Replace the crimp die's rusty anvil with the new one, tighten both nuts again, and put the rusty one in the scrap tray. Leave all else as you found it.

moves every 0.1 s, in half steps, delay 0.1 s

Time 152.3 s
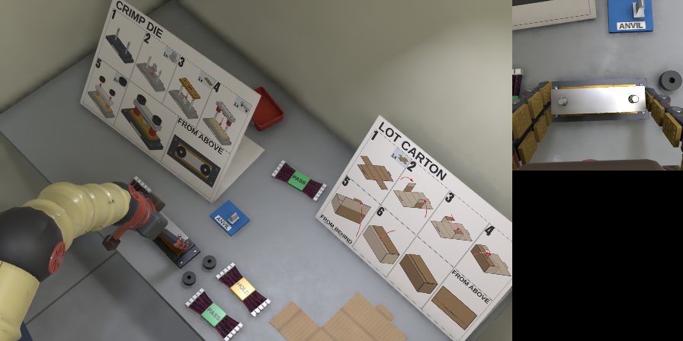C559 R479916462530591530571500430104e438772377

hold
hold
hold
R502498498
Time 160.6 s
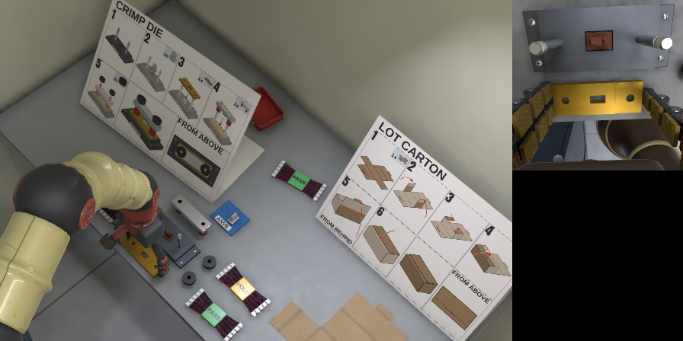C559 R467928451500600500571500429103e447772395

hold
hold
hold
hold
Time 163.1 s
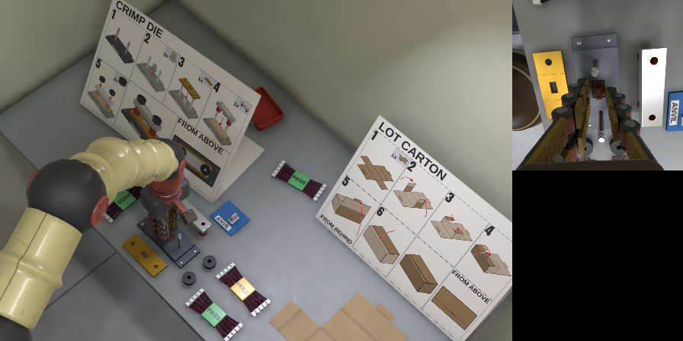C559 R479917462499600500572501569020e451770396

R500518496
R498512498
R500502500502502500500
hold
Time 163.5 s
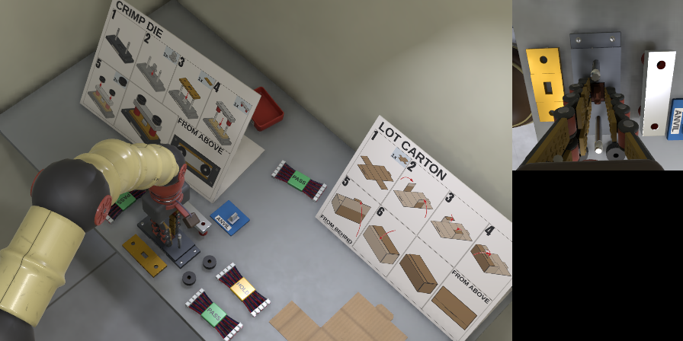C559 R479921461500600500570500571014e452773397

R500496498
hold
hold
R500488498
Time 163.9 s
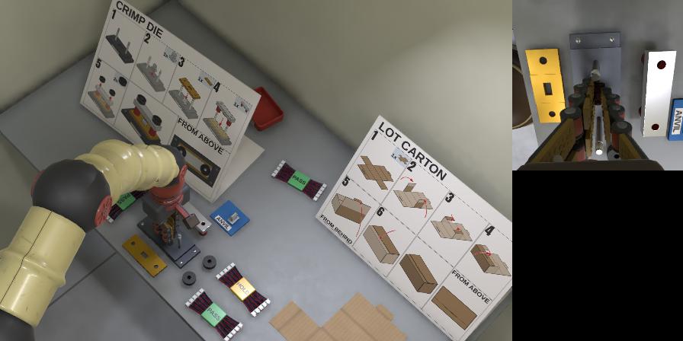C559 R479921461500600500571500571007e452773397

R500480498
R500470500
R502466498500502500500
R510462501500516500500
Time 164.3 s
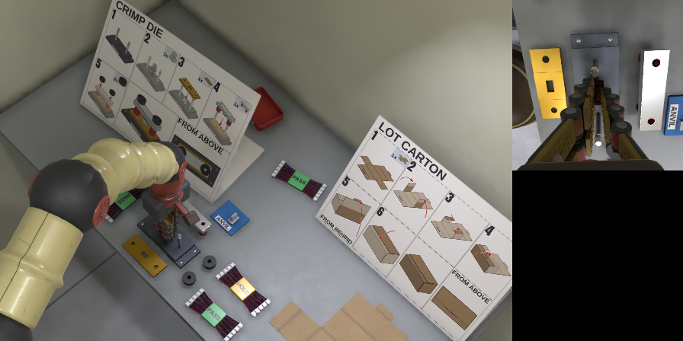C559 R479918462500600501571499571007e452771396

R522464506500532500500
R543470511500548500500
R563480515498560502500
R577488518500566500500
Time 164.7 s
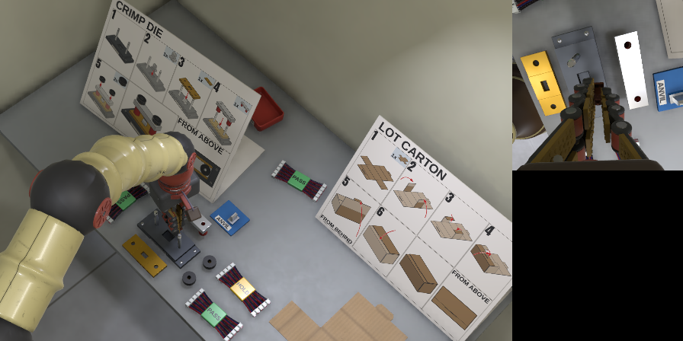C559 R486911463500600500587500550007e453768394

R579498516500568500500
R579504510500568498500
R580508506500568498500
R578512502500568498500
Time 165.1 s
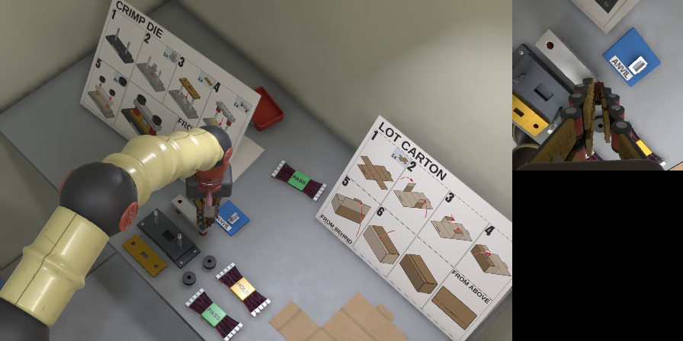C559 R502912467500600499600500503007e462773397

R576516498502568498500
R571520489502566498500
R563524483500562498500
R550526478500554498500
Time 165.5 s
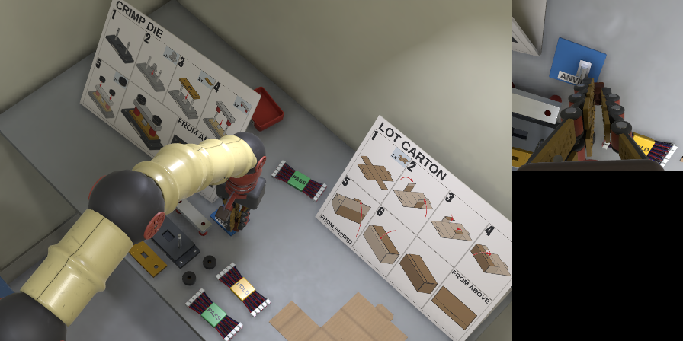C559 R518916466499600500590501456007e471780398

R538524477500546498500
R522520480500532498500
R509518487500520500500
R500514494500510500500
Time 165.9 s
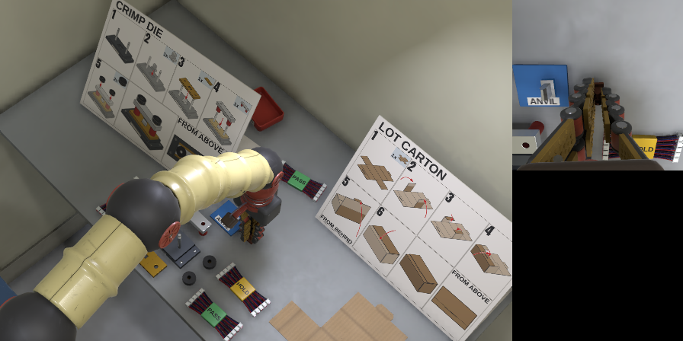C559 R526922461500600500573500432007e476784397

R498510498500504500513
R498502500
hold
hold
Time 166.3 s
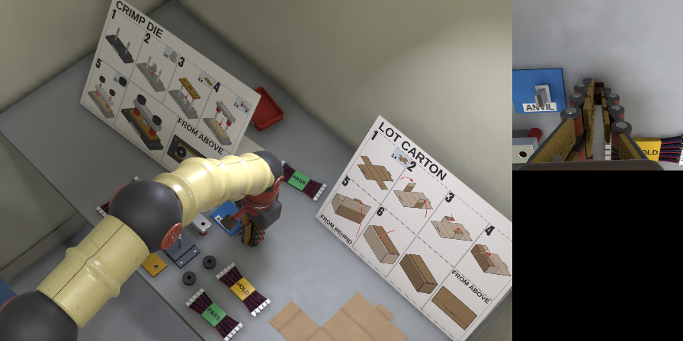C559 R526924461500600500571500429007e477786398

hold
hold
hold
R498496498
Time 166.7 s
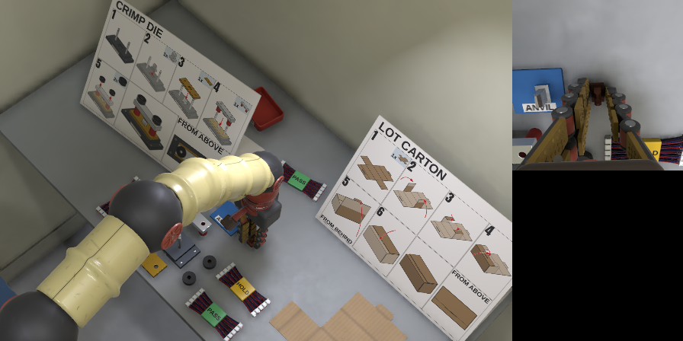C559 R526924461500600500571500430020e477786398

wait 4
R496494500
hold
hold
hold
R496488498
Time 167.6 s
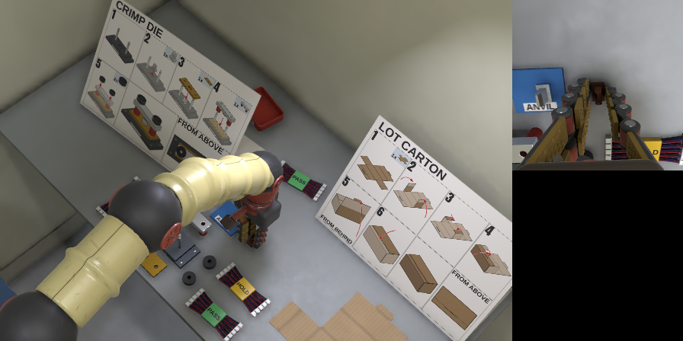C559 R526924461500600500571500430020e477786398

R496480498
R498470500
R496466502
R487466511
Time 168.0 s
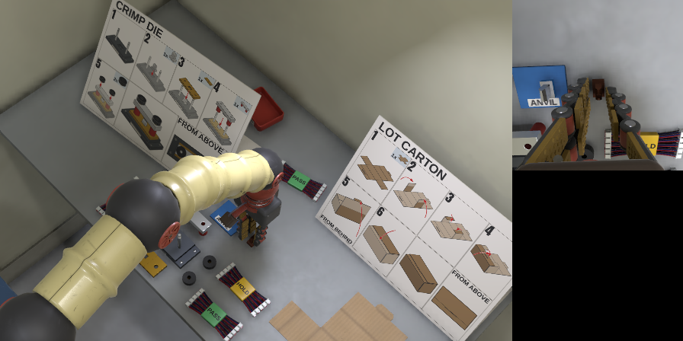C559 R525920461500600500571500430020e476784397

R476468522500498500500
R467470536500496500500
R463474541
R463482539500498500500
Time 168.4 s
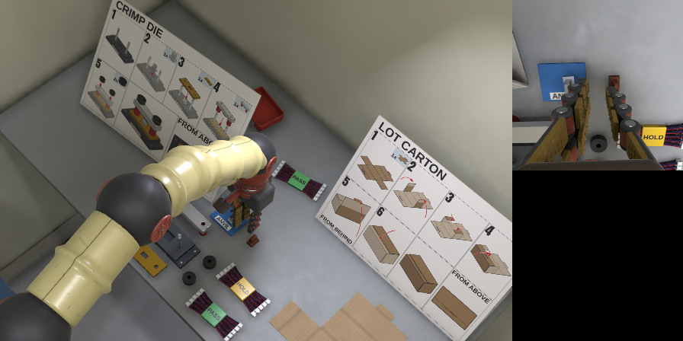C559 R521914467500600500572500431020e473781398

R470486532500498500500
R478488522
R485490515
hold
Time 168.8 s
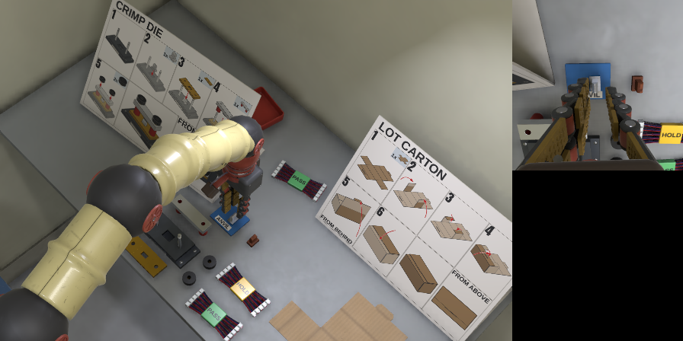C559 R515912473500600500573500431020e470781401

hold
R498496498500498500500
hold
hold
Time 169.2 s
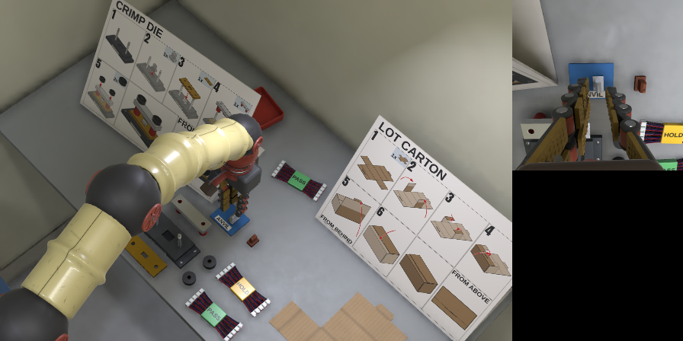C559 R515912474500600500573500432020e469781401

R498508498
R498520496
R498530494
R498530496
